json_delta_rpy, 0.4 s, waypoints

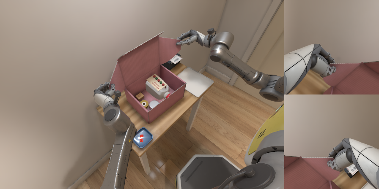R 658 -263 285, 62 68 -39, 74 -67 1, 0, tips 17 43 133, 25 58 135, 6 59 135, -11 46 60. L 689 193 285, 52 -76 -39, -83 -56 -1, 0, tips 17 -42 133, 25 -57 135, 6 -57 135, -11 -62 131. Base. Camera 201 370 860, 48 -35 -81, -68 -73 -9

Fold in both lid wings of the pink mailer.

{"right": {"position": {"x": -27.6, "y": 40.9, "z": -0.2}, "rotation": {"roll": 0.3, "pitch": 0.5, "yaw": -10.2}, "thumb": {"thumb_x": -2.0, "thumb_y": 7.0, "thumb_z": -2.0}, "index": {"index_x": -1.0, "index_y": -5.3, "index_z": -2.0}, "middle": {"middle_x": 0.0, "middle_y": -3.5, "middle_z": -1.2}, "ring": {"ring_x": 0.0, "ring_y": -0.5, "ring_z": 0.5}}, "left": {"position": {"x": -33.8, "y": -37.1, "z": -0.1}, "rotation": {"roll": -0.3, "pitch": 0.1, "yaw": 10.2}, "thumb": {"thumb_x": -1.0, "thumb_y": -7.0, "thumb_z": -3.0}, "index": {"index_x": -1.5, "index_y": 4.6, "index_z": -2.0}, "middle": {"middle_x": 0.0, "middle_y": 3.9, "middle_z": -1.3}, "ring": {"ring_x": 0.0, "ring_y": 0.4, "ring_z": -0.7}}}
